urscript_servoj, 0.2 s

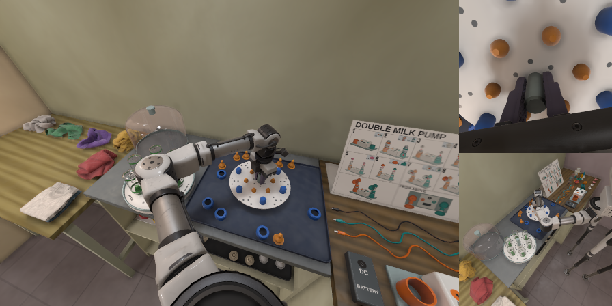R joints -35 87 91 104 -87 -90 -6, 716 -144 65, 0 0 -100, -89 -46 0, 21. Torso joints 688. Base. Camera 254 -2 627, 75 -2 -66, -3 -100 0
servoj([-0.6163, 1.5199, 1.5797, 1.8175, -1.5215, -1.5777, -0.1094])
rq_move(206)
set_torso([0.688])
set_base([0.000, 0.000, 0.0000])

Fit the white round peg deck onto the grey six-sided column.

servoj([-0.6837, 1.5699, 1.5151, 1.8352, -1.5862, -1.6277, -0.0378])
rq_move(255)
set_torso([0.686])
